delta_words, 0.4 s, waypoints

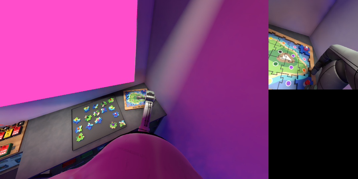R 137 803 542, 1 100 6, 27 -6 96, 17, tips 20 30 149, 20 81 150, 8 51 86, -14 50 76. Base. Head 9 50. Camera 868, 0 76 65, 100 0 0

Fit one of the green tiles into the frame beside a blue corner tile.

R left 34 up 12 near 32 ccw 17 tipright 2 close 3t500502500i500500499m500501503r500499503 B500500500
